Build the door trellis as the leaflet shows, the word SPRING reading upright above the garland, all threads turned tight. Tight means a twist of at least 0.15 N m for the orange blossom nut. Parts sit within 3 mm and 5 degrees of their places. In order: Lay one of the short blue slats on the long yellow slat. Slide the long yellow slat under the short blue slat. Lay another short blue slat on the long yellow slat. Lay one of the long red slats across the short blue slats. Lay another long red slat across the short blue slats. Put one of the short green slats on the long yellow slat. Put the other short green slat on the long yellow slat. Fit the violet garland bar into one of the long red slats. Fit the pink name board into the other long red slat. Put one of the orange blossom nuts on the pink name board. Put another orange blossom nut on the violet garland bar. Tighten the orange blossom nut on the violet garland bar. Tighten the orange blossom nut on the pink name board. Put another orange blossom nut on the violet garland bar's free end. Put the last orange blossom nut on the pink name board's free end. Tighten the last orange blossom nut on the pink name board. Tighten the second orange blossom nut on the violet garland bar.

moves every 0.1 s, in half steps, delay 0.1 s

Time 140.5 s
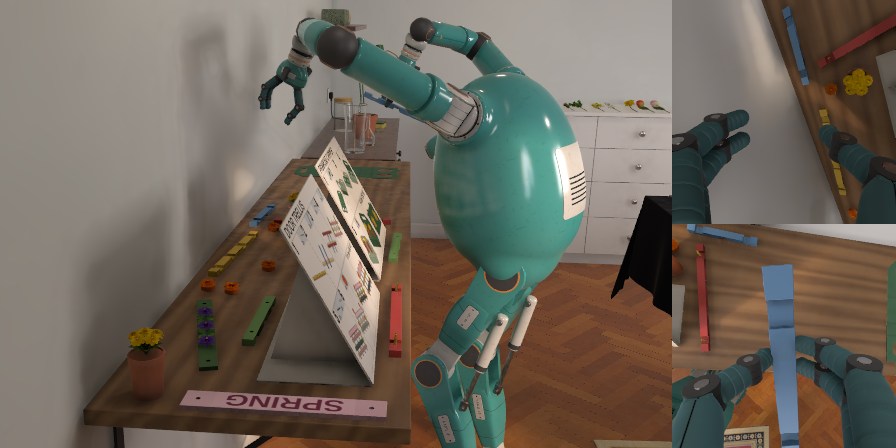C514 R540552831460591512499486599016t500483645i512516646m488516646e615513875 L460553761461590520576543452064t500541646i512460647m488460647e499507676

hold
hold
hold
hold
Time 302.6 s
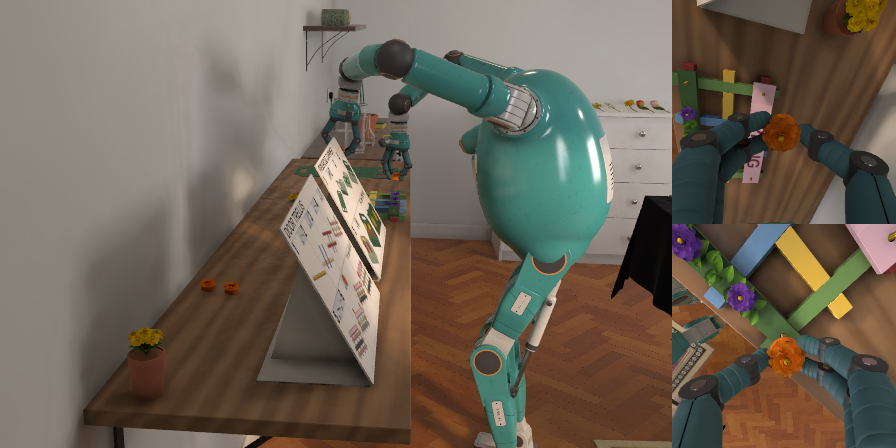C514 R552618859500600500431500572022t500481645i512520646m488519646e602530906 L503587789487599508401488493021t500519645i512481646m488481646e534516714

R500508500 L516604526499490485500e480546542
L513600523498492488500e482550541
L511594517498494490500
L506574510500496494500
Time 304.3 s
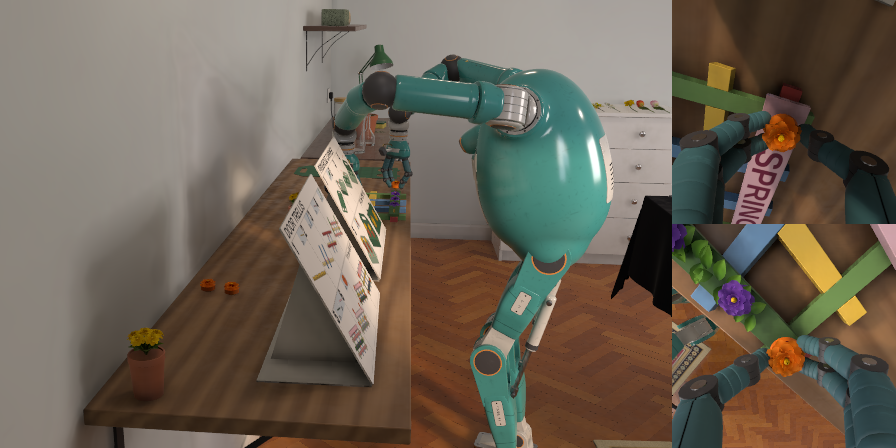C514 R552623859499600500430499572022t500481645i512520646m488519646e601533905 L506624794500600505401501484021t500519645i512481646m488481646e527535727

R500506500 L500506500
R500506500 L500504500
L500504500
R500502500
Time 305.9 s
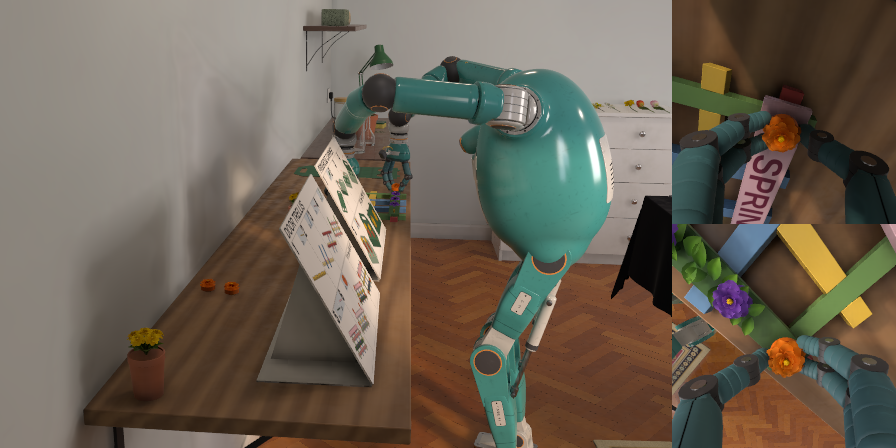C514 R552625859499600500430499572021t500481645i512519646m488519646e600534905 L506626794500600505401501484021t500519645i512481646m488481646e527537727

L500504500
Lt500488496i500508498m500509497
hold
R500502500498506501500 L500504500500506500500
R500502500498542501500 L501502502500544500500
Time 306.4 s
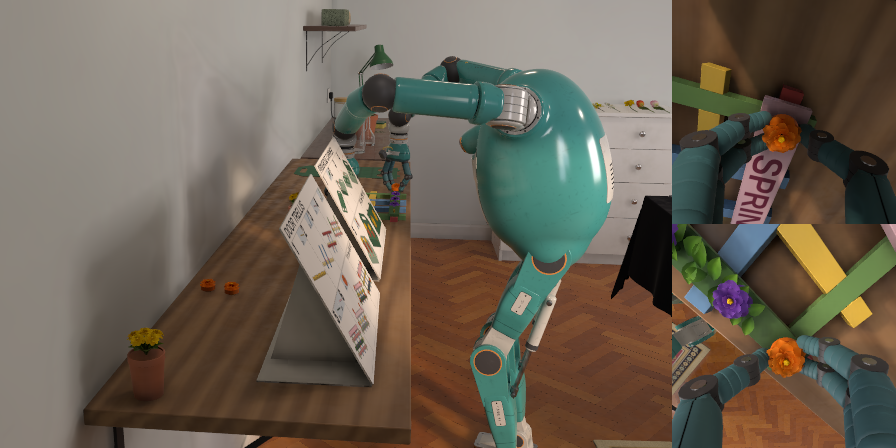C514 R552625859499600500431499572021t500481645i512519646m488519646e600534905 L506626794500600505401501485021t500519645i512481646m488481646e527537727

R499500498500582500500e497496497 L501502502500582500500
R497500499500600500500 L499502503501600502500
R497500499500604500500 L499502503501606502500
R497500499500604500500e497498497 L501502502500606500500
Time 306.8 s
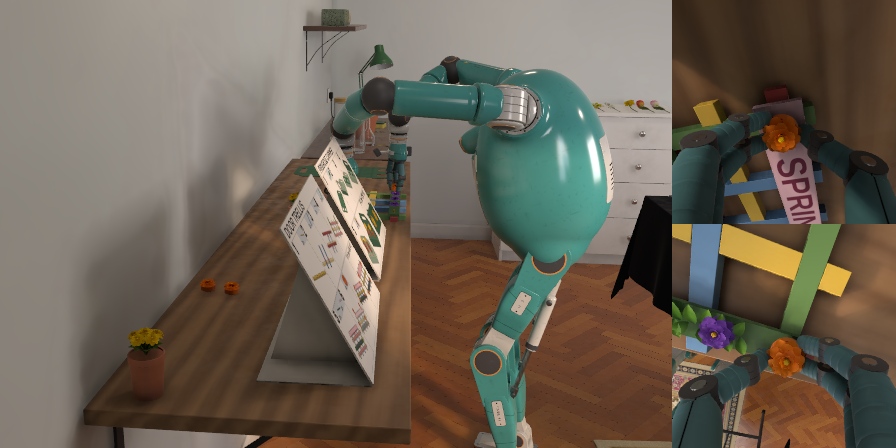C514 R552625859500600500483500599021t500481645i512519646m488519646e600534905 L506626795503600504410501543021t500519645i512481646m488481646e527539727

R497500499499604503500 L501502502500606500500
R498500501499602503500 L501502502501604502500e500504511
R498500501500602500500 L501500504501604502500
R496502501500604500500e496496495 L501502504500606500500
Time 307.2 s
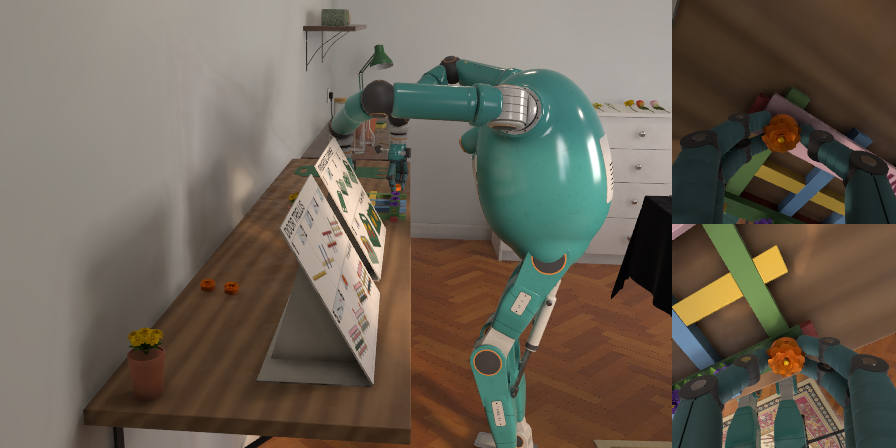C514 R551625859500600500557500582021t500481645i512519646m488519646e600534904 L506626795505600501468501595021t500519645i512481646m488481646e527541729

R498500501498604501500 L501502502500604500500
R499500503499604503500 L502502499501604502500
R499502503500604500500e497496499 L502502499501606502500t500490496i500507498m500508498
R499500503500602500500 L502502499500604500500
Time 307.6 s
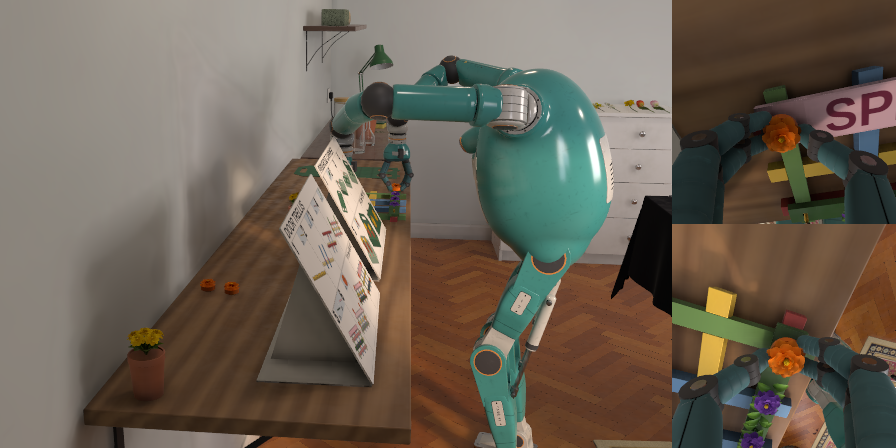C514 R551625859500600500599500517021t500481645i512519645m488519646e599534904 L507626795504600497545501589021t500519645i512481646m488481646e527542730

R499500503500602500500 L502502499500604500500
R499500503501604502500 L502502499500604500500e501496502
R501500502501604502500 L502502499500604500500
R501500502500602500500e499492498 L502502499498604501500
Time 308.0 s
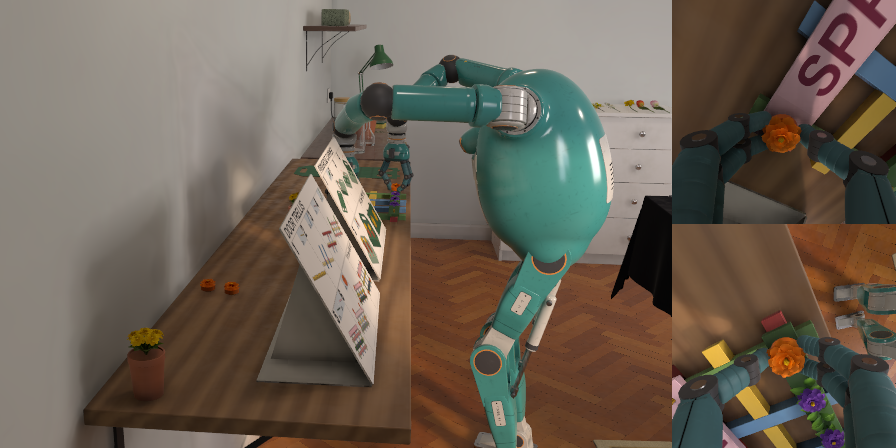C514 R551625859500600500582500443021t500481645i512519646m488519646e599533904 L507626795501600495595501532021t500519645i512481646m488481646e527542731

R501502502498602501500 L502502499498604501500
R501500502501604502500 L501500497500604500500
R503500501501602502500 L501500497500604500500
R503500501500604500500e499494498 L499502498500606500500
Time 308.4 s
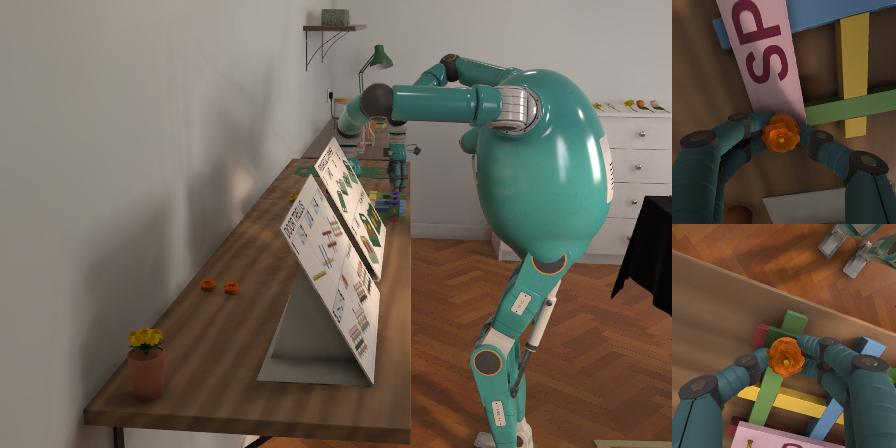C514 R551626860500600500519500402021t500481645i512519645m488519646e599532904 L507626795497600496589501455021t500519645i512481646m488481646e527542729

R503500501500596500500 L499502498499596498500
R500500500500560500500 L500500500500560500500
R500500500500522500500 L500500500500522500500
hold
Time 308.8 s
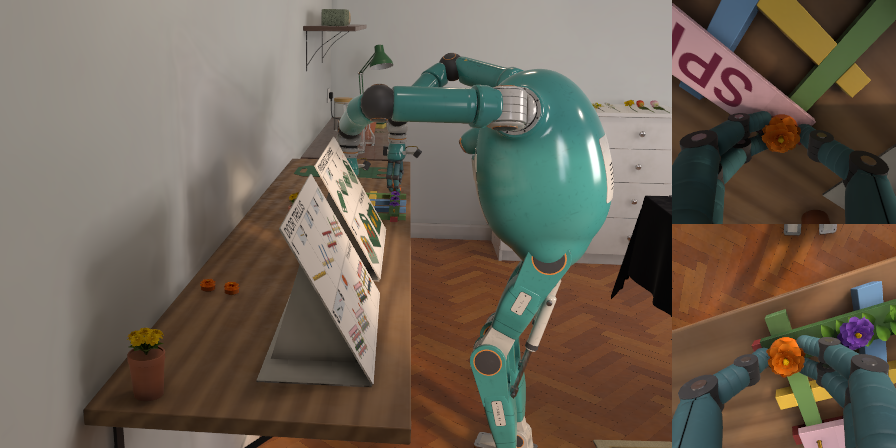C514 R551626860500600499464500407021t500481645i512519645m488518646e599531904 L507627794495600499551501414021t500519645i512481646m488481646e527543727

hold
Rt500510496i500493498m500493497 L500502500t500492497i500506499m500507498
R500500500500498500500t500503499i500497499m500498499 L500502500498498501500t500497499i500502499m500502499
R500502500500496500500t500499500i500501500m500501500 Lt500501500i500499500m500499500
Rt500498500i500502500m500502500 L500502500500496500500t500502500i500498500m500498500
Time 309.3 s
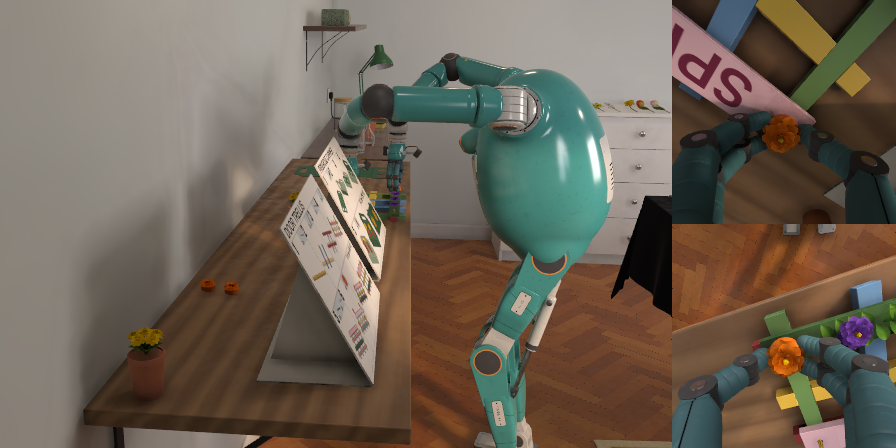C514 R551626860500600499464499407023t500480645i512520646m488519645e599531904 L507627794495600498552501414022t500520645i512480646m488481646e527543727

R500500500500498500500t500497500i500503500m500503500 Lt500503500i500497500m500497500
R500500500500490500500t500496500i500504500m500504500 L500502500500490500500t500504500i500496500m500496500
R500500500500456500500t500495500i500506500m500506500 L500500500502458499500t500507500i500493500m500494500e501494502
R502500499500422500500i500504501m500505501 L500498500504422499500t500507500i500495500
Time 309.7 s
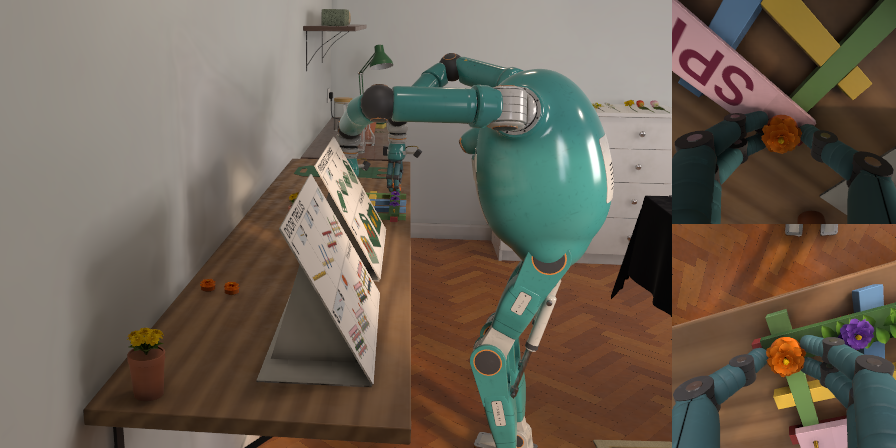C514 R551626860500600499473499404030t500476645i512523646m488523646e599531904 L507627794495600498559501419029t500523645i512477646m488477646e527543727

R500498500500404500500t500497501 L500498500506404498500t500507501i500497501
R500498500500396500500e500498500 L500498500506398498500t500502501m500499501
R500498500500394500500t500499500 L497496499503396497500
R500498500500394500500 L497496499503394497500t500498500
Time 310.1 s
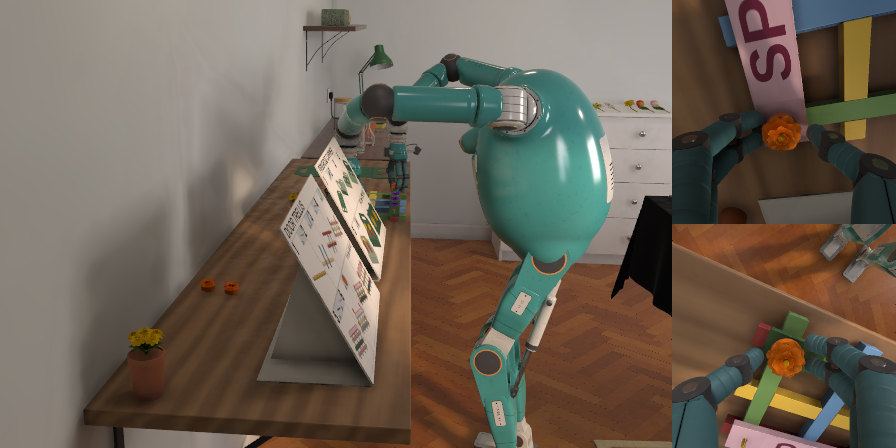C514 R551625860500600499544499410037t500472646i512527647m488527646e600532904 L507626794498600499598502479040t500530646i512472647m488473646e527543727

R500500500500396500500 L500498500504396499500e502494499
R500498500500392500500 L500498500504394499500
R500498500500394500500 L500498500501396497500
R500502500500394500500 L502502499501396497500
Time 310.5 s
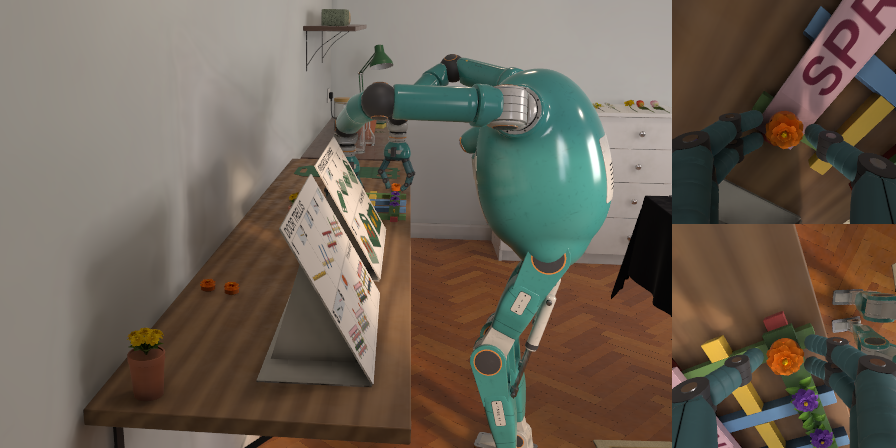C514 R551625860500600499595500469037t500472645i512527647m488527646e600532904 L507625794500600500584500555038t500528646i512473647m488473647e527542727

R500500500500394500500e500500500 L500500500502396499500e500492500
R500498500500394500500 L498498501502394499500
R500498500500394500500 L500500500500394500500
R500500500500394500500 L502502499499396498500
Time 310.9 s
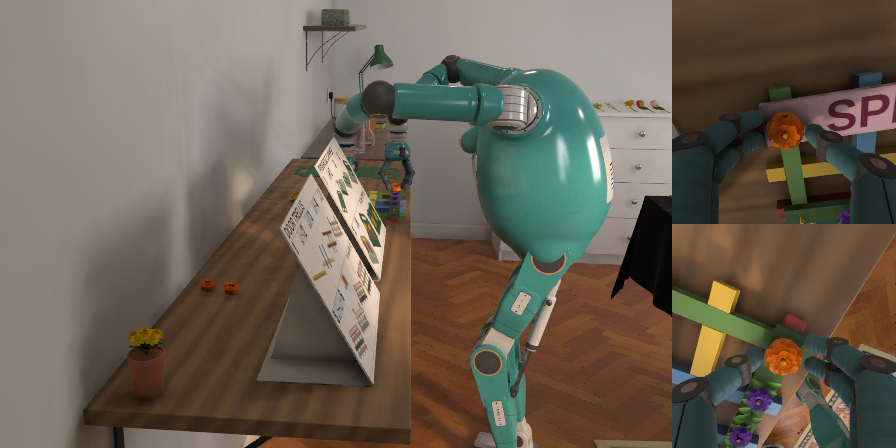C514 R551625860500600499589500546037t500472645i512527647m488527646e600533905 L507625794500600501520499598038t500528646i512473647m488473647e527541727

R500500500500392500500e498500501 L500500500500396500500
R500502500500394500500 L500500500500394500500e499490503
R500500500500396500500 L500500500502396499500
R498498501500396500500 L499496503502396499500
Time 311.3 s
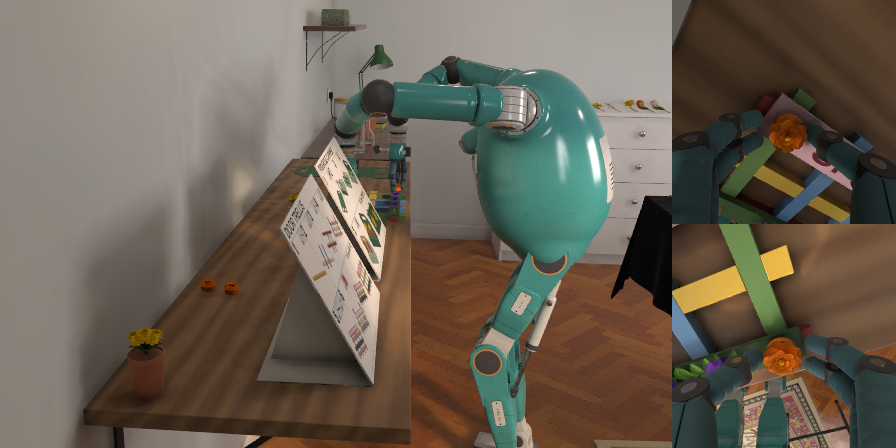C514 R551625860501600499528501596037t500472645i512527647m488527646e600534905 L507626794500600501444499583038t500528646i512473647m488473647e527540727

R500502500499394498500 L502502499499396498500
R500500500499394498500e500500500 L500502500499396498500
R500500500500394500500 L500500500500394500500
R500500500500392500500 L500500500500394500500
